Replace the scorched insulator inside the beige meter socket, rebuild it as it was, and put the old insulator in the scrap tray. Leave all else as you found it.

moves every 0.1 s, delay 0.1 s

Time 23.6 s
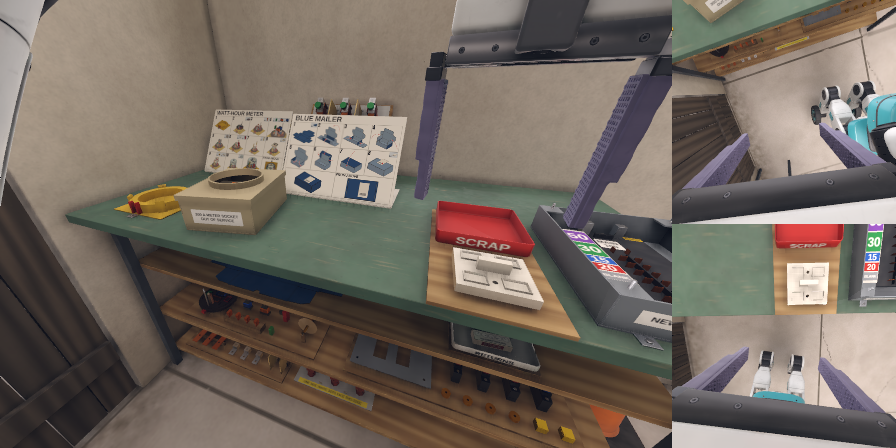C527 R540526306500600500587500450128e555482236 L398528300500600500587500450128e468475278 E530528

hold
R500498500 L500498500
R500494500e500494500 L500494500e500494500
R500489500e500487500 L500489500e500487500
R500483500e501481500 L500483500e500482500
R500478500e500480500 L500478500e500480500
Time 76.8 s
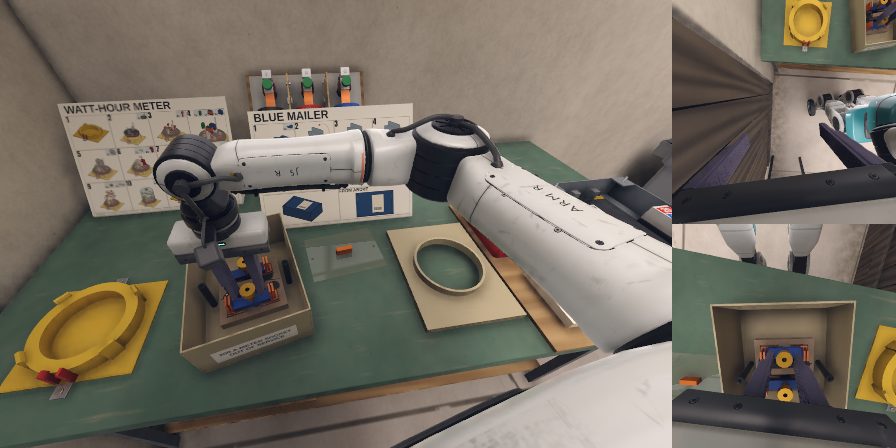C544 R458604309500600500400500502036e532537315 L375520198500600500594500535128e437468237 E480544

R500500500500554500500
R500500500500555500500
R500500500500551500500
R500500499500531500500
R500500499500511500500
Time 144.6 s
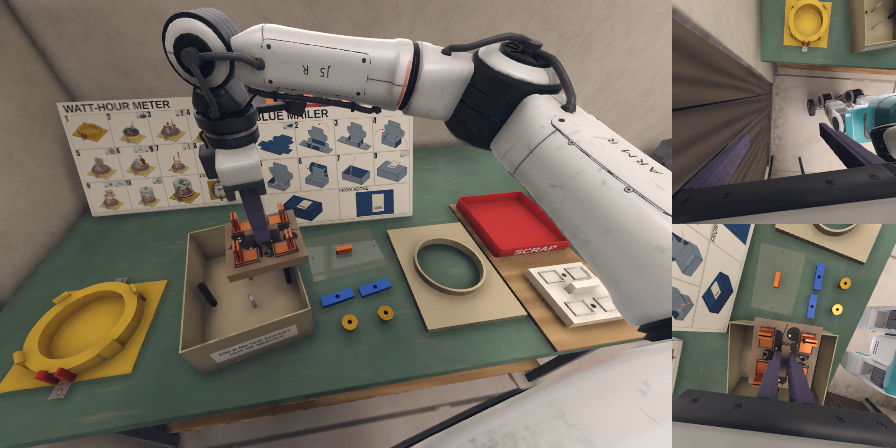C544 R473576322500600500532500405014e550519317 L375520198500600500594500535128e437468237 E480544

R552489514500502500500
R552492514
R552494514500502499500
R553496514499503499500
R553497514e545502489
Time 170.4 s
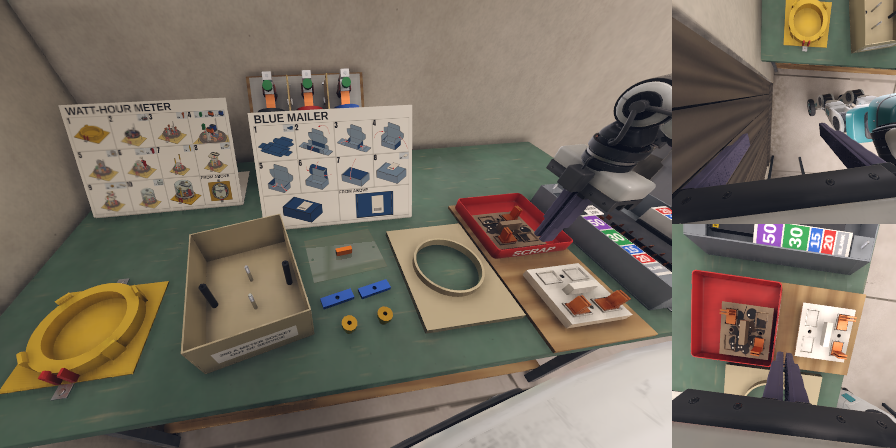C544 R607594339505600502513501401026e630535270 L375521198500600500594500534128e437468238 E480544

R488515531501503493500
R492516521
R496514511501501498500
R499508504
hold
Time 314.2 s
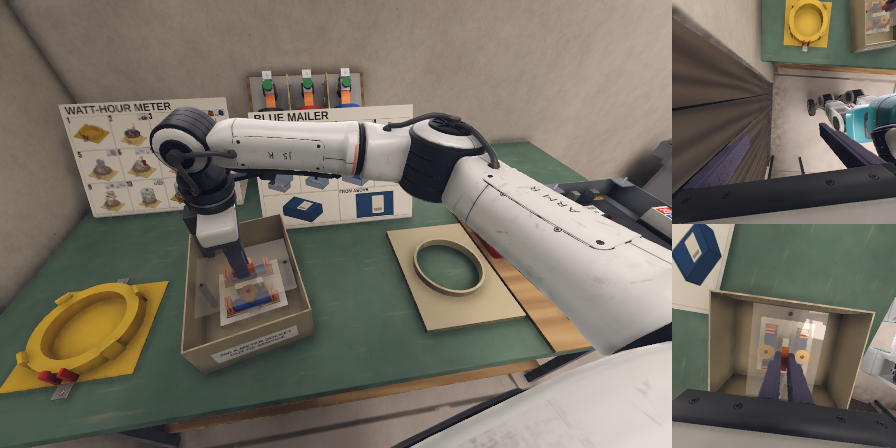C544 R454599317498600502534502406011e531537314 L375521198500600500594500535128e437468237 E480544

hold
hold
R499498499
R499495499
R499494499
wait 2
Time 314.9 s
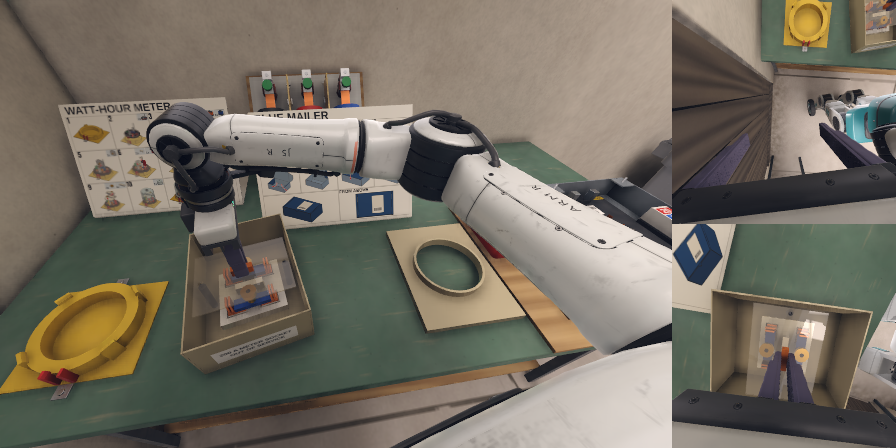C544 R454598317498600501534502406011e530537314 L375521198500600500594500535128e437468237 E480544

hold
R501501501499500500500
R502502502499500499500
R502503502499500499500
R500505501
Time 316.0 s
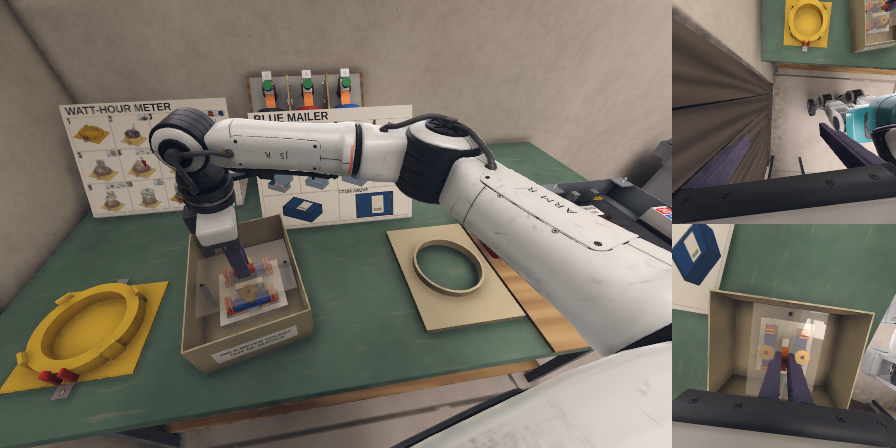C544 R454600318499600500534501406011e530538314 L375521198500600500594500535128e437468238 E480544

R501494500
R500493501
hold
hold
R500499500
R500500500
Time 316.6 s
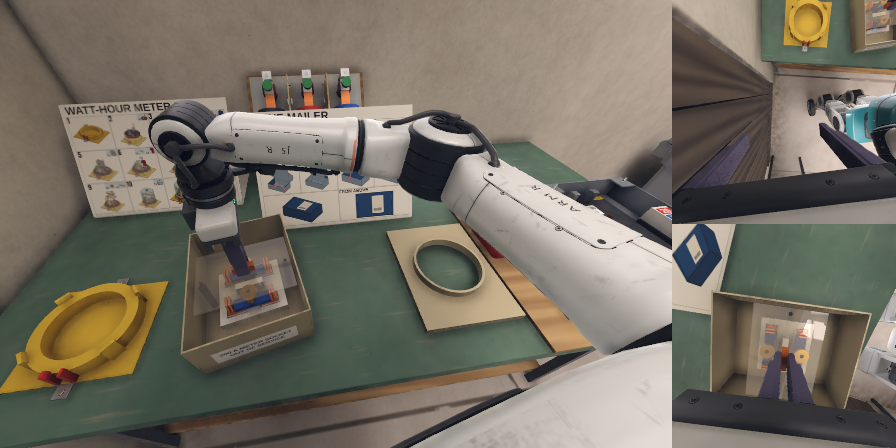C544 R455598317499600500534501406011e530537314 L375521198500600500594500535128e437468237 E480544

R500502500
R500505500
R500507500
R500507500
R500505500
R500504500500500501500
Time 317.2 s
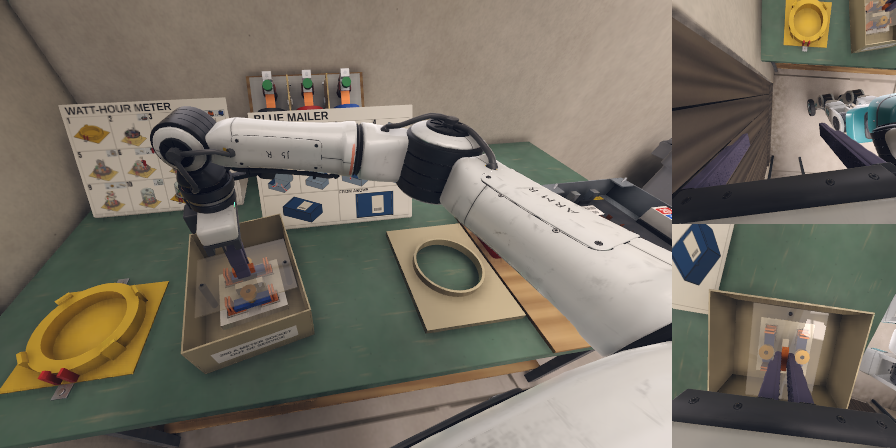C544 R454600318499600501534501406011e530538314 L375521198500600500594500535128e437468238 E480544

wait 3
R500505500
hold
R500504501
hold
R501504500
hold
R500504499
hold
R499503500
hold
R498504500
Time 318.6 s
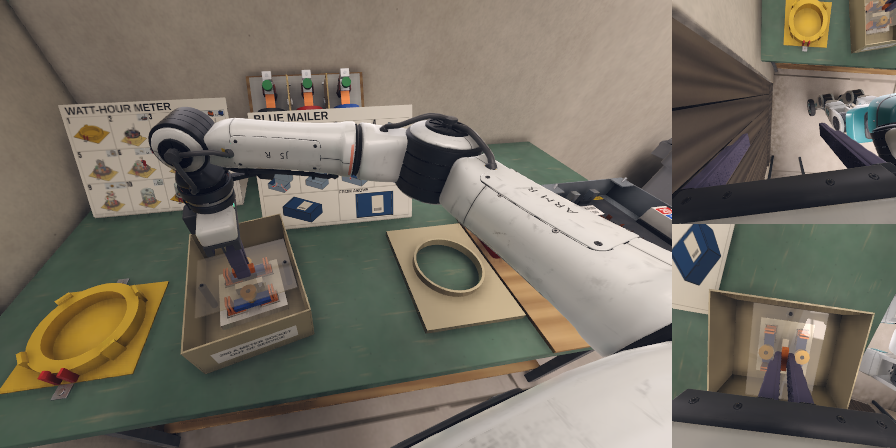C544 R454600317499600501534501406011e530537314 L375521198500600500594500535128e437468237 E480544

R498504501
R499503502
R500504502
hold
R501503503
R502504503
R502504502
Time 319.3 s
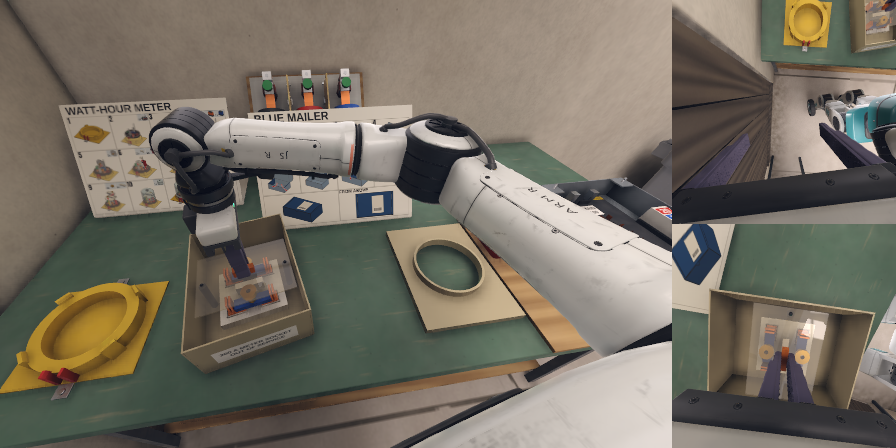C544 R454600318499600500534501406011e530537314 L375521198500600500594500535128e437468238 E480544

R503504502
hold
R503504501
R503504500
hold
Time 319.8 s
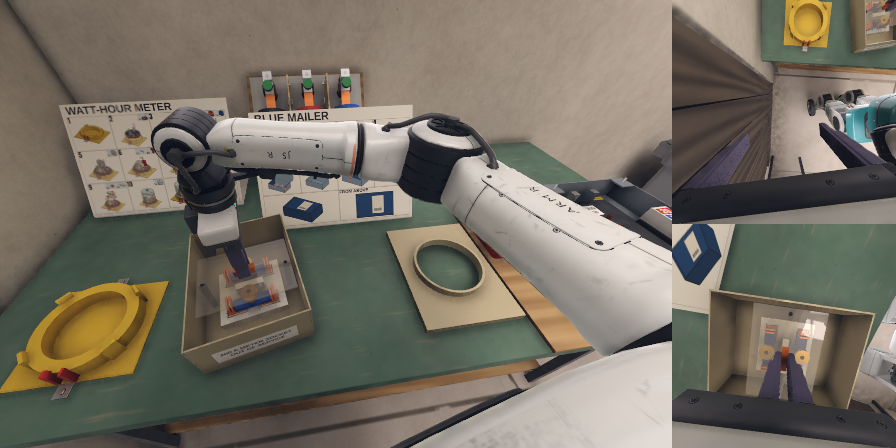C544 R455600318498600501535501406011e531537314 L375521198500600500594500535128e437468238 E480544

R503504499
R502504499
R501504498
hold
R500504498
R499504498
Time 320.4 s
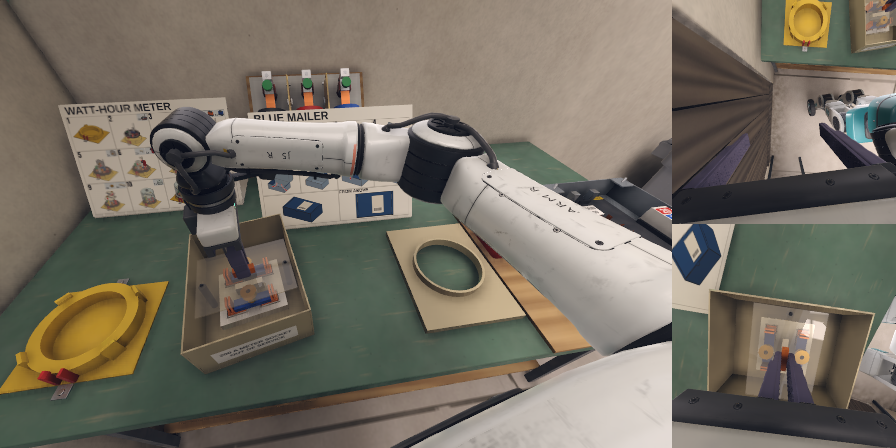C544 R454600317499600501534501406011e530537314 L375521198500600500594500535128e437468237 E480544

R498504499
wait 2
R499503499500499501500
hold
R500504499
hold
R499504500
R498503500
R498503501
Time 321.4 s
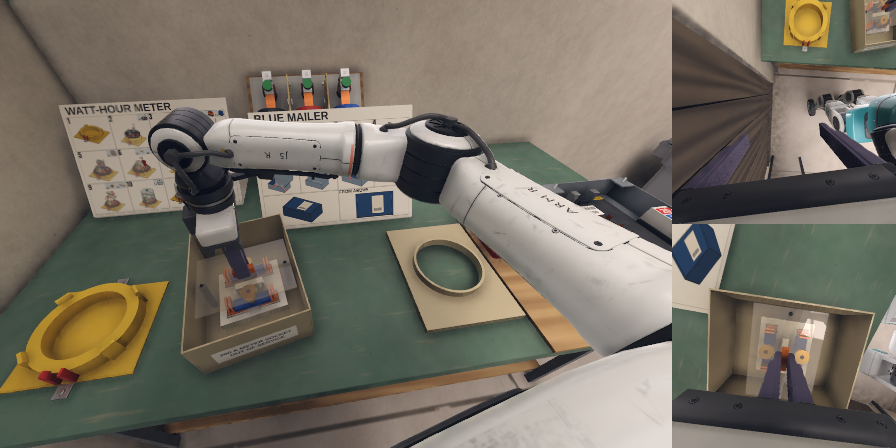C544 R454600317499600501535501406011e529537314 L375521198500600500594500535128e437468238 E480544

R498504502
R498504503
hold
R499503504
R499503505
R500504506
hold
R501503506
R502504506500501501500
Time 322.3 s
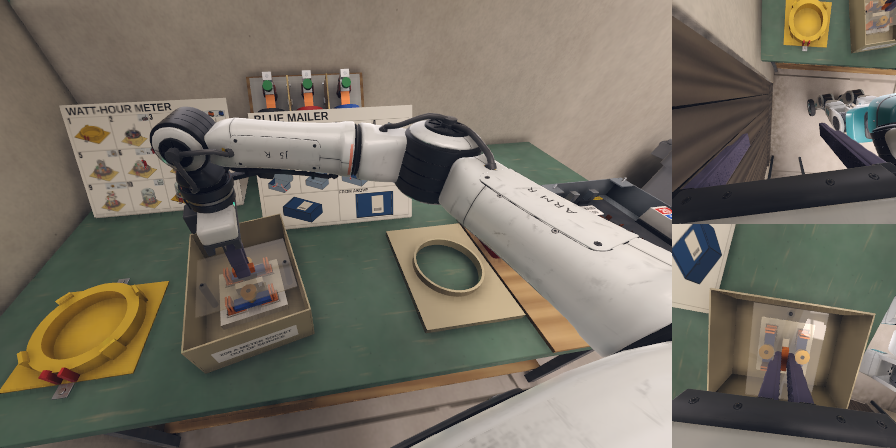C544 R454600318499600500535500406011e530537314 L375521198500600500594500535128e437468238 E480544

R502504505
R503504503501502501500
R502504502
R502504501500501500500
R501504500500500500500
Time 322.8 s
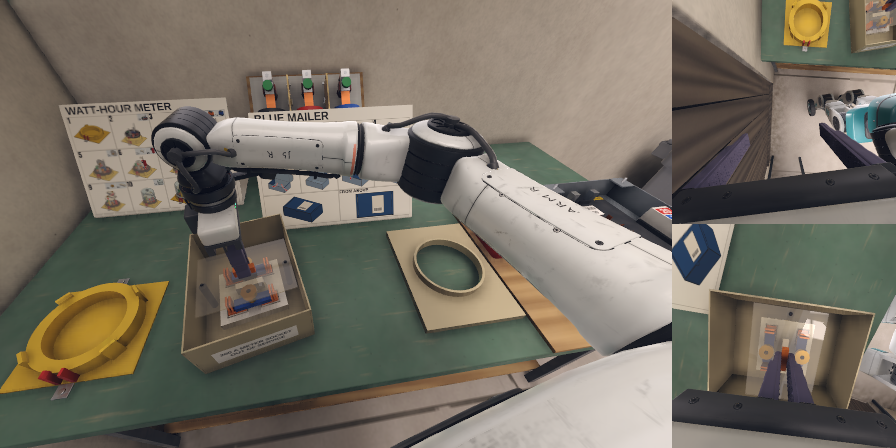C544 R454600318499600500534501406011e530537314 L375521198500600500594500535128e437468238 E480544

R501504500500499500500
R502504500
R503504500
hold
R503504499
R503504497
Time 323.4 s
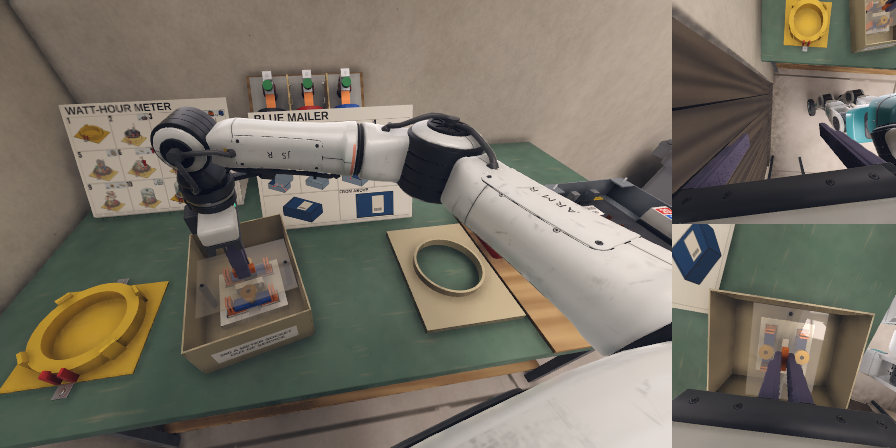C544 R455600317499600501535501406011e530537314 L375521198500600500594500535128e437468237 E480544

hold
R504504496
R504504495
R500500500500500500500
hold
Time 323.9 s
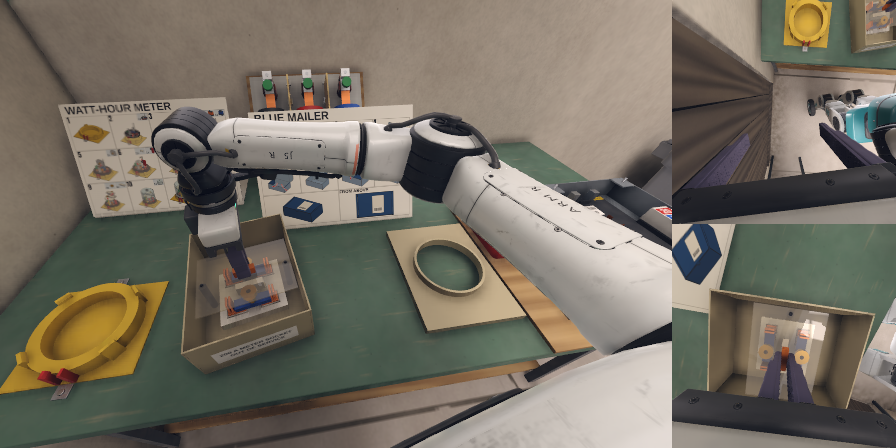C544 R455599317498600501535502406011e531537314 L375521198500600500594500535128e437468237 E480544

hold
hold
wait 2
R501505499
R501510499
R501514500
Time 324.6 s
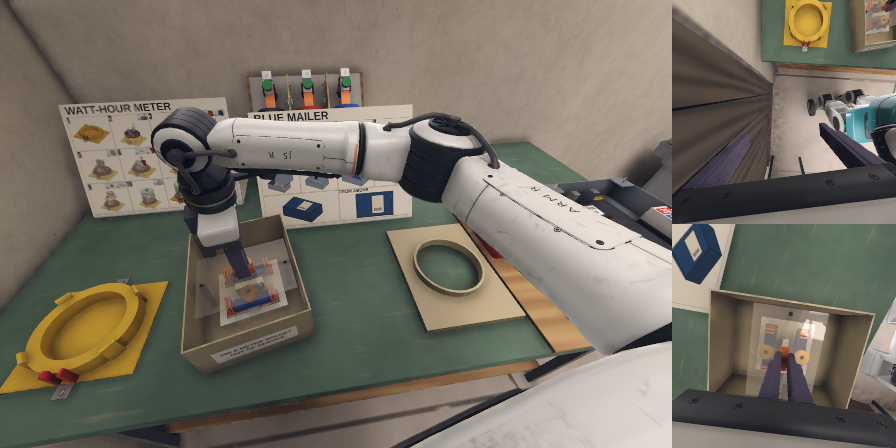C544 R454600317498600501535501406011e530537314 L375521198500600500594500535128e437468237 E480544

R501517500
R501520500
R501523500
hold
R501521499
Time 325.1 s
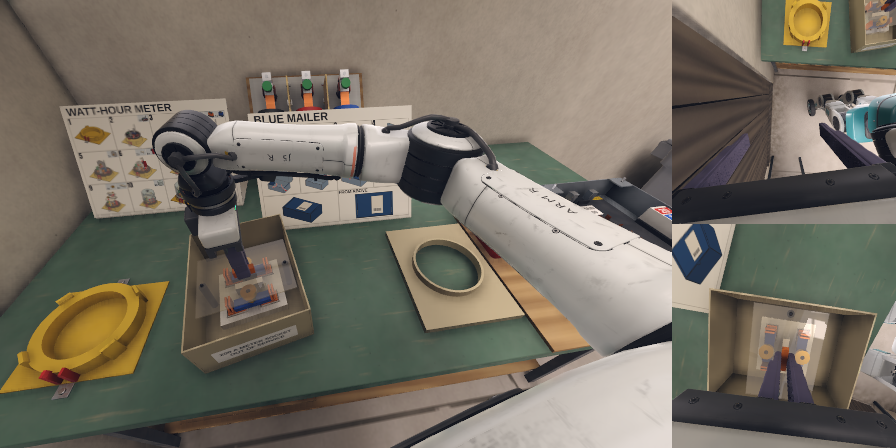C543 R454600318498600502535502406011e530538315 L375521198500600500594500534128e437468238 E480544

R501516499
R501509499
R501503499
R501499499
R501497499
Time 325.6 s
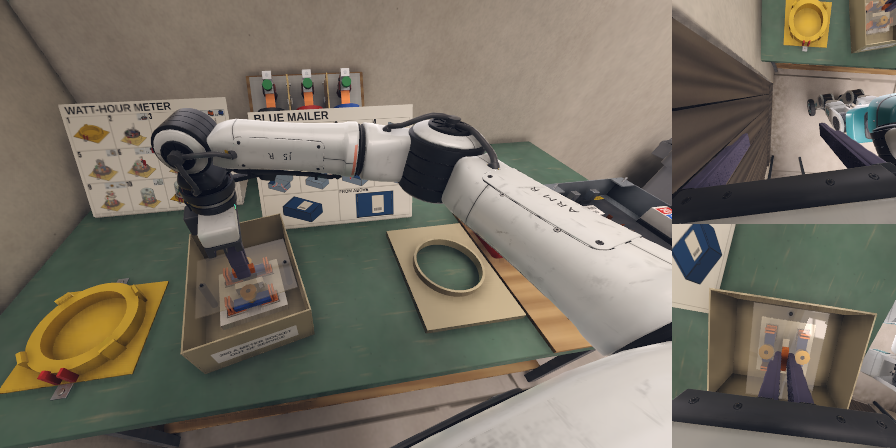C544 R454600317498600501535502406011e531537314 L375521198500600500594500534128e437468237 E480544

hold
hold
R500499500500500500500
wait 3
R501500500500500500519
hold
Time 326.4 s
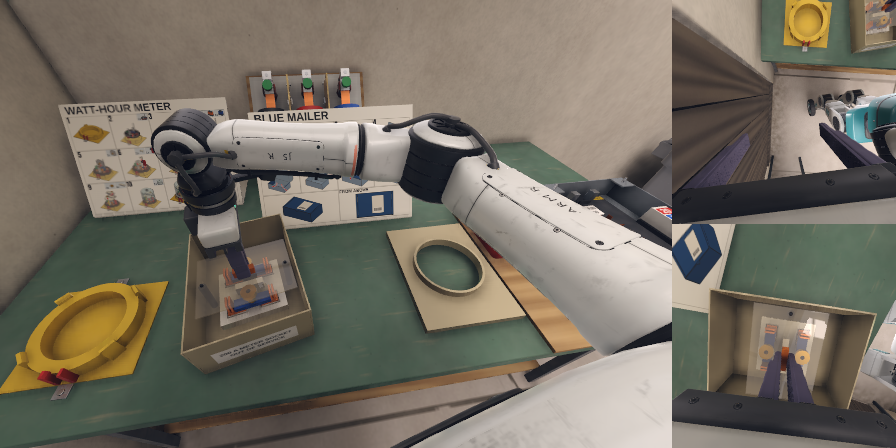C544 R454600317498600501535502406011e531537314 L375521198500600500594500535128e437468237 E480544

hold
hold
hold
hold
R500496499
R500485499
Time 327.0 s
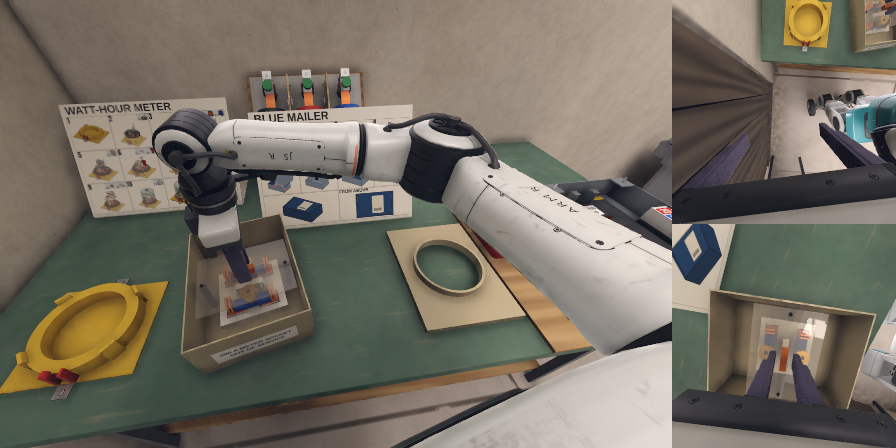C544 R455599317498600501535502406030e531537314 L375521198500600500594500535128e437468237 E480544

R506477500
R519477500500501500500
R533482499499502500500
R545489499499502500500
R551494499500503499500
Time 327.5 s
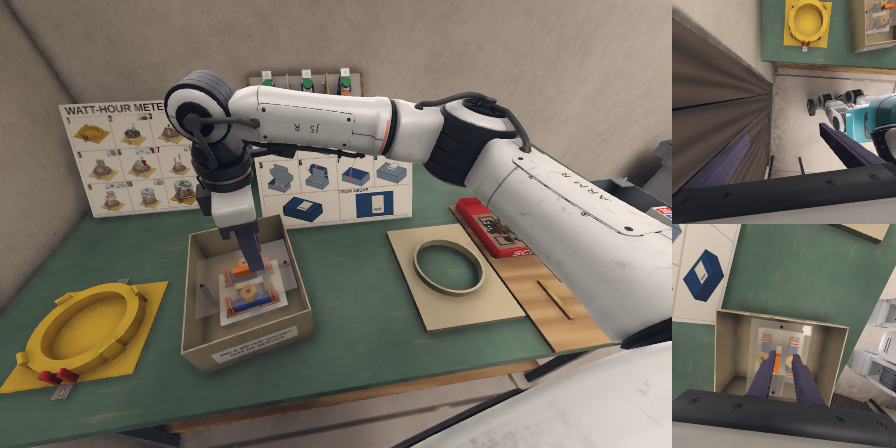C544 R468589317497600501533502406030e544533318 L375521198500600500594500535128e437468237 E480544

R553498499500503499500
R553501499499503499500
R553503498499503499500
R553504498499503499500
R553505498499503499500
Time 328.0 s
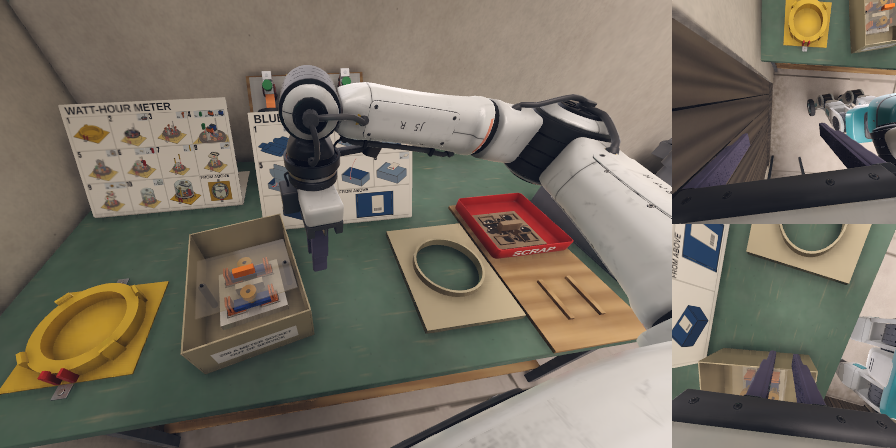C544 R497589316498600501527502404030e572535318 L375521198500600500594500534128e437468237 E480544

R553507499
R552507499499502499500
R552508499499503498500
R552509499499503498500
R552510499500503499500
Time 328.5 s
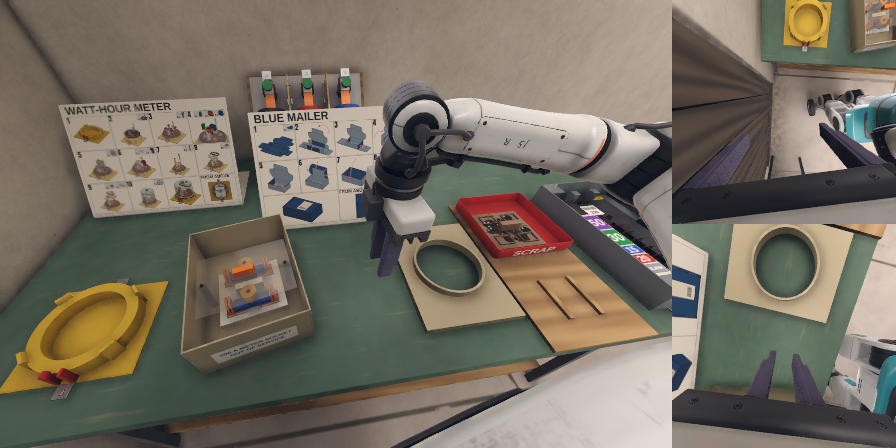C544 R526593316499600501523501403030e600537306 L375521198500600500594500535128e437468237 E480544

R552511498500503499500
R551512498499503499500
R550514499499503499500
R549516499
R548519499500502499500
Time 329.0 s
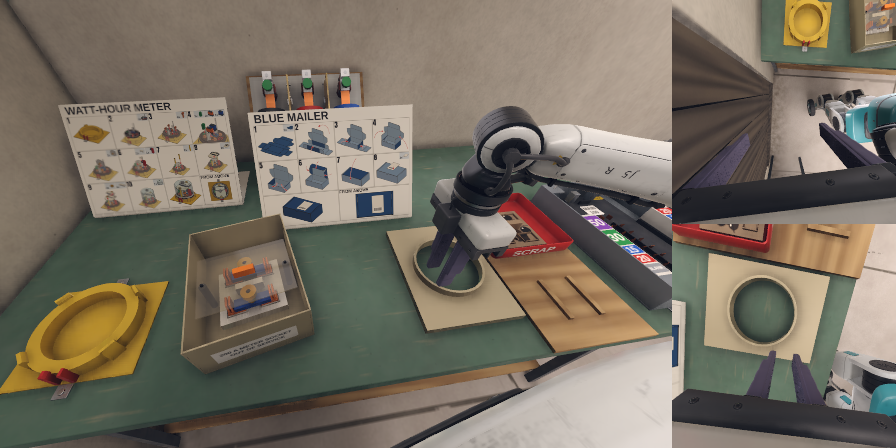C544 R554600315499600500518500402030e623537284 L375521198500600500594500535128e437468237 E480544

R541521499500503499500
R527520499
R514516500
R506509500
hold
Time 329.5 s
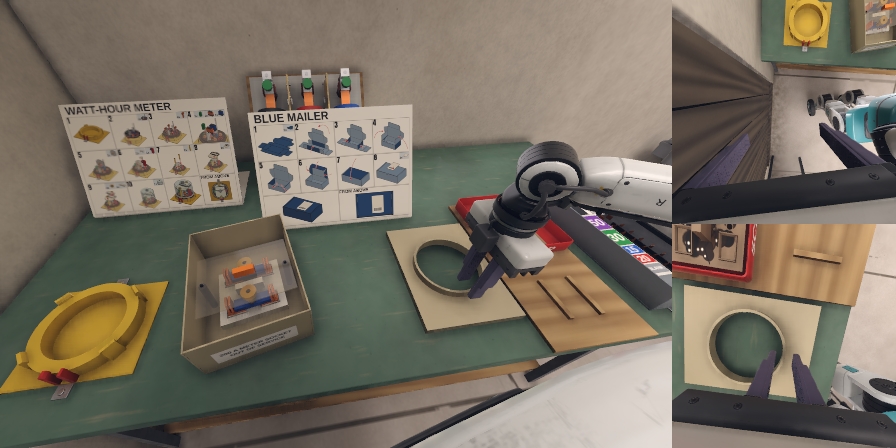C544 R567610314500600500515500401030e629536273 L375521198500600500594500535128e437468237 E480544

hold
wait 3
R498499500
hold
hold
hold
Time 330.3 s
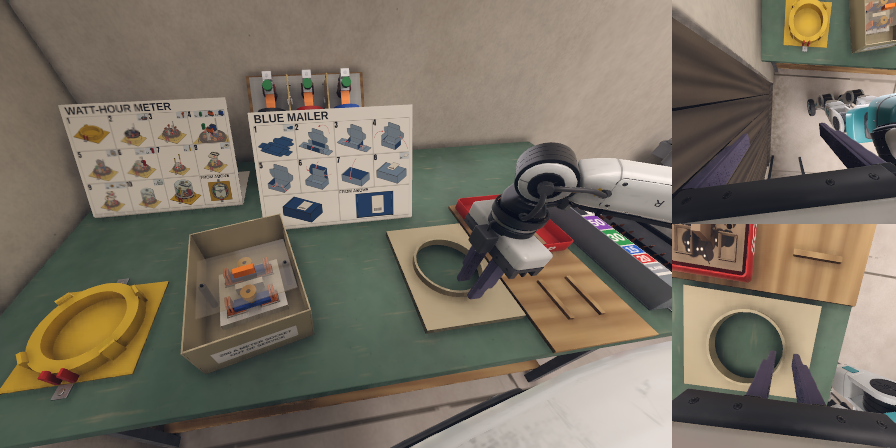C544 R567609314500600500515500401030e629536273 L375521198500600500594500535128e437468237 E480544

R501508501
R501515501
R500515500
R500512500
R500508500
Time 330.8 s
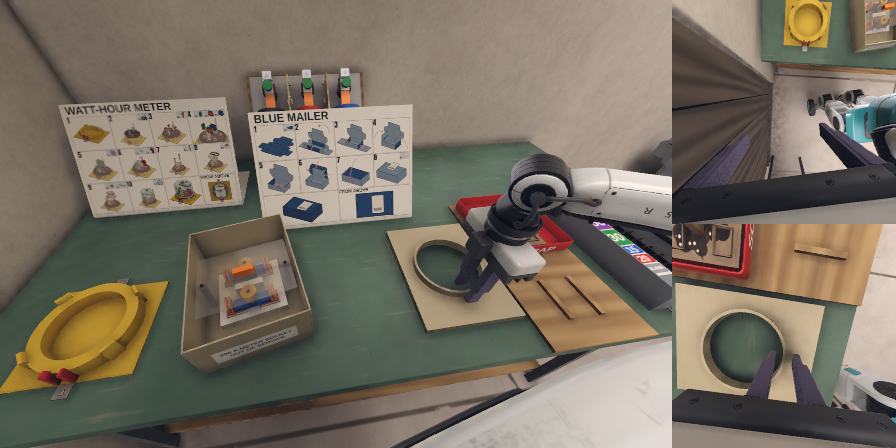C544 R567615315500600500515500401030e628537274 L375521198500600500594500534128e437468237 E480544

R500505500
hold
hold
hold
R500500500500500500470
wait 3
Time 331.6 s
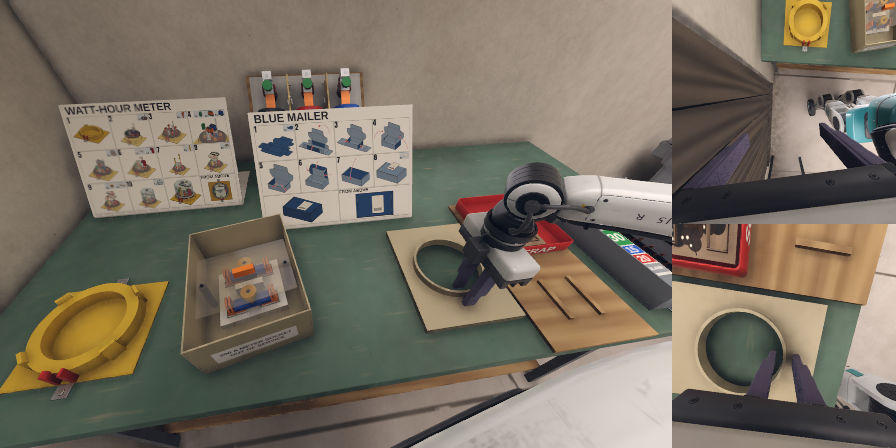C544 R567617315500600500515500401030e628537274 L375521198500600500594500535128e437468237 E480544

hold
hold
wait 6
R500496500
R500488500
R493477500
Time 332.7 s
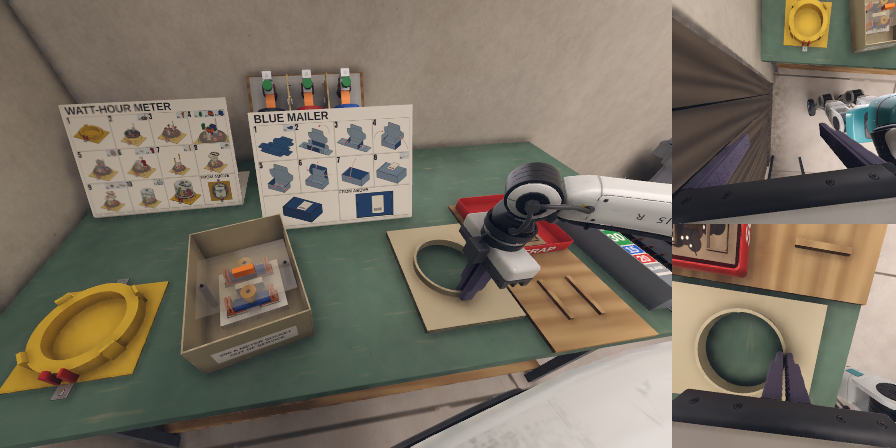C544 R567616314501600499515499401006e628537274 L375521198500600500594500535128e437468237 E480544

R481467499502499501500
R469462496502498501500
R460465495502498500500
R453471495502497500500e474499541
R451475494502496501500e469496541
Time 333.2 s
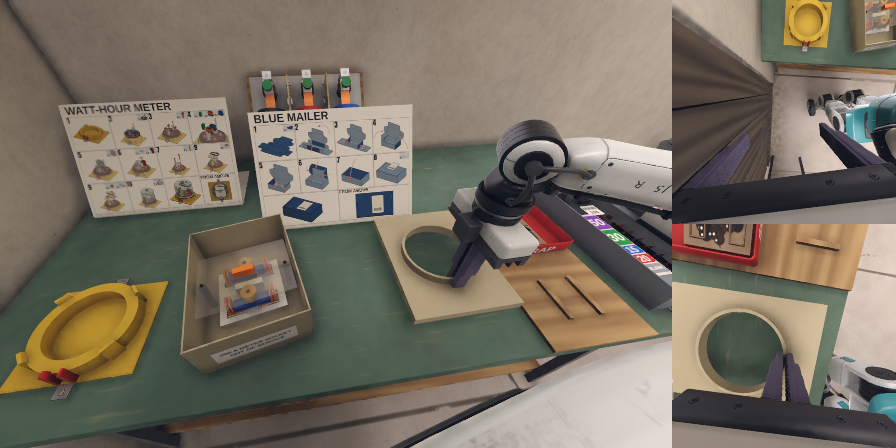C544 R552599312501600499517499401006e619538289 L375521198500600500594500535128e437468237 E480544

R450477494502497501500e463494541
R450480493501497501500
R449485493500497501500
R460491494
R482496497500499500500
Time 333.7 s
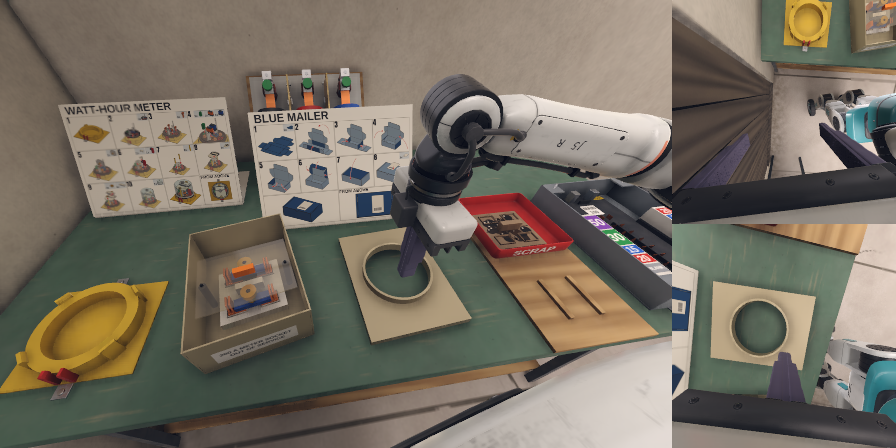C544 R525588309500600501523501403000e597535308 L375521198500600500594500535128e437468237 E480544

hold
hold
R507503501500500500530
R515508502
R523519503499500500500
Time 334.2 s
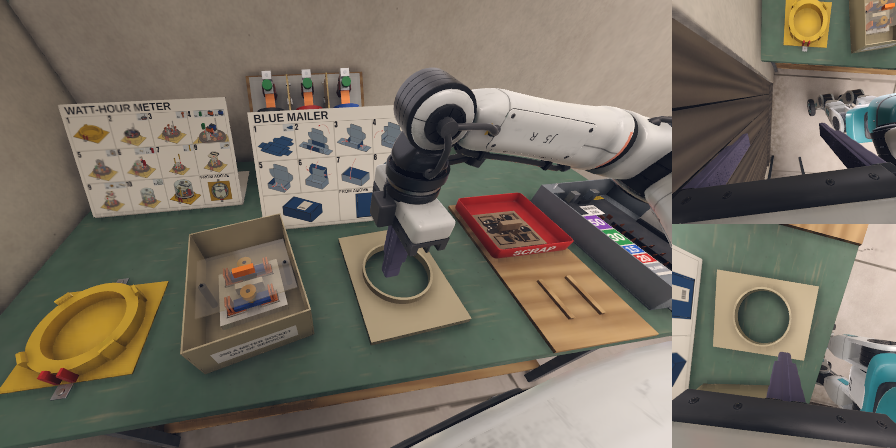C544 R524588309501600501523501403000e599535307 L375521198500600500594500535128e437468237 E480544

R528529504
R526536504499500501500
R522537503
R514530502
R506521501
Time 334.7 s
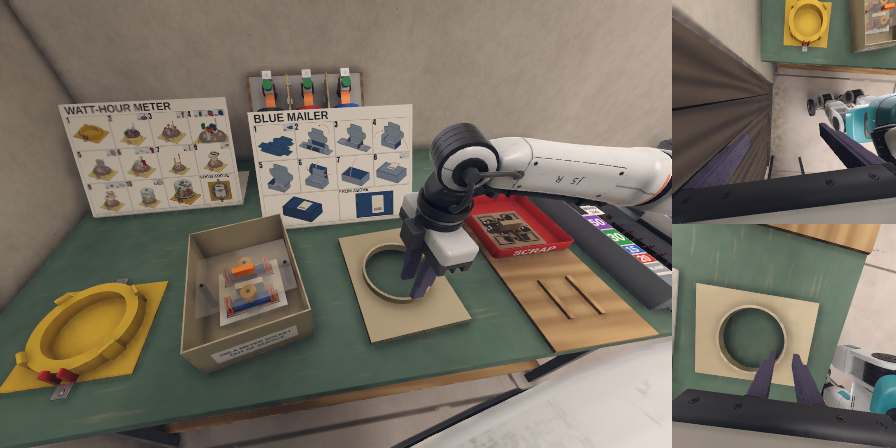C544 R537605311500600500523500403030e612541297 L375521198500600500594500535128e437468237 E480544

R502511500
hold
R500500500
hold
R499501500
R499507500500501500500
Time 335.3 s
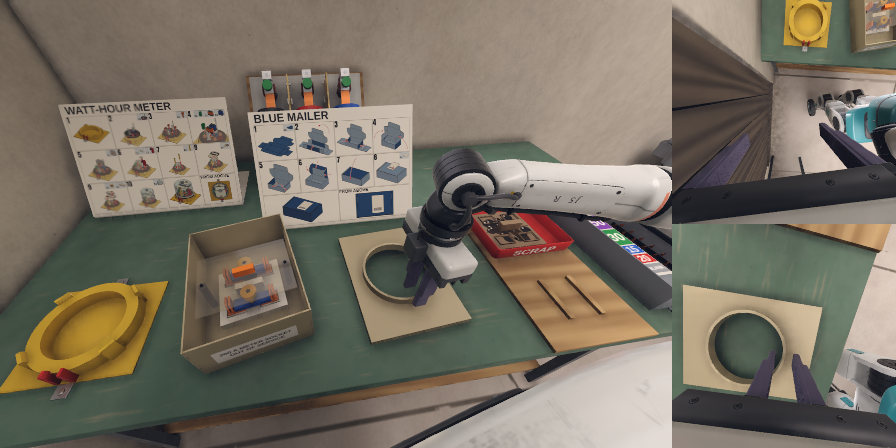C544 R538610311500600500523500403030e612542296 L375521198500600500594500535128e437468237 E480544

R499513500
R499513500
R500511500
R500508500
R500505500
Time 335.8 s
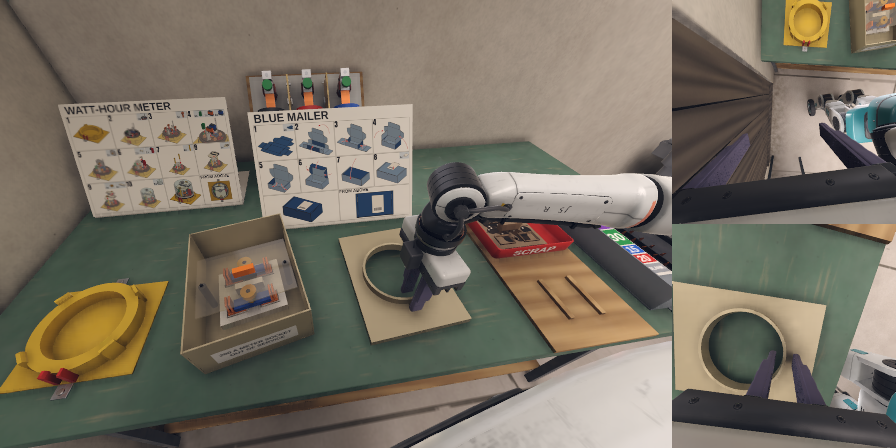C544 R538615311500600500522500403030e612544297 L375521198500600500594500535128e437468237 E480544

R500502500
hold
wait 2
R500500500500500500470
hold
hold
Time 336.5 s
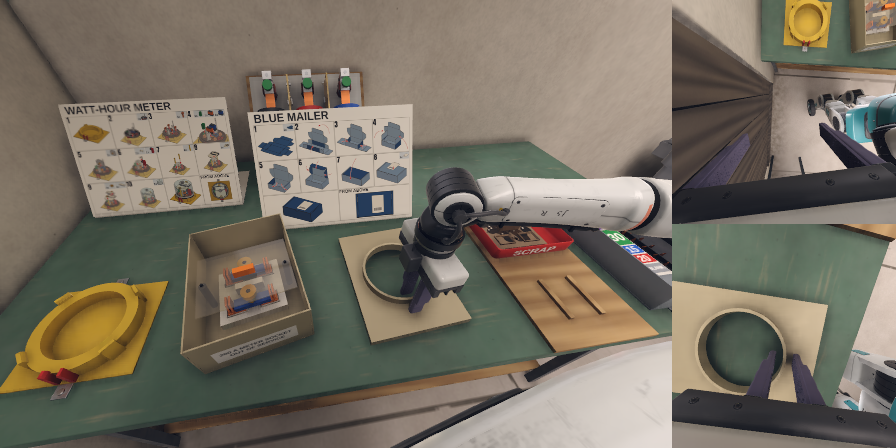C544 R538616311500600500522500403026e612545297 L375521198500600500594500535128e437468237 E480544

hold
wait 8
R500499500
R500492500
R499482500
R495467501
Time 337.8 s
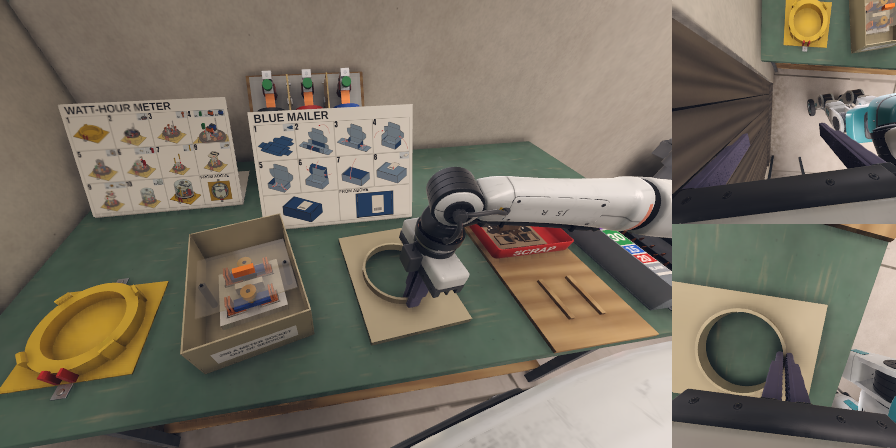C544 R538614310500600498522498403006e611544297 L375521198500600500594500535128e437468237 E480544

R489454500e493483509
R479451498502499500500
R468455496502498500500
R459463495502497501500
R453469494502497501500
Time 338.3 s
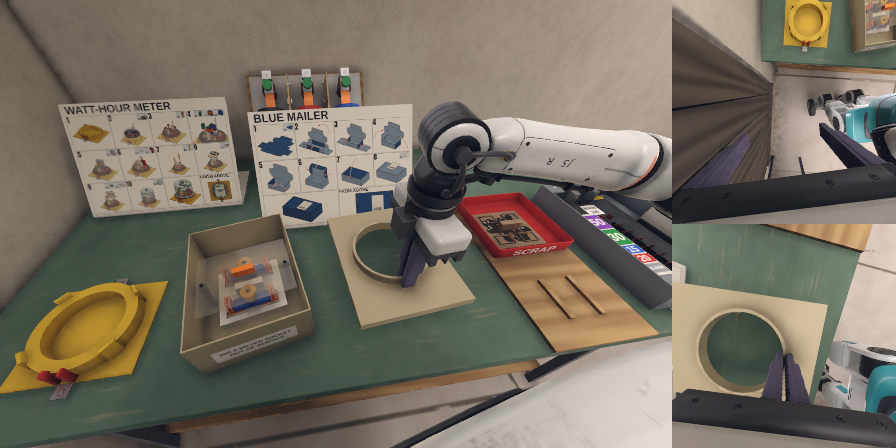C544 R527592309501600499524499403006e598536308 L375521198500600500594500535128e437468237 E480544

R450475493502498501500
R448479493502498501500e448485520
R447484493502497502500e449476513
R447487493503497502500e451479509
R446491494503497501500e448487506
